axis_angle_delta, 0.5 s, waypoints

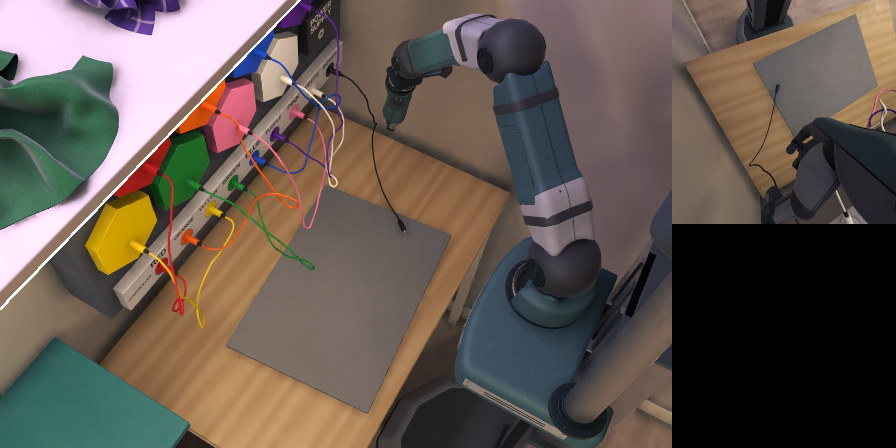R 539 -368 316, 39 -69 -61, -9 63 -77, 35, tips 15 13 111, 15 81 112, 6 43 74. Base. Camera 95 682 1493, 27 -48 -83, -86 -51 1

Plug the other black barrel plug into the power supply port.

position: -7.4 3.1 -6.9; rotation: 0.08 -0.50 -0.86 29.3; gripper: 3.4; thumb: 0.0 0.0 0.0; index: 0.0 0.0 0.0; middle: 0.0 0.0 0.0
base: 0.0 0.0 0.0
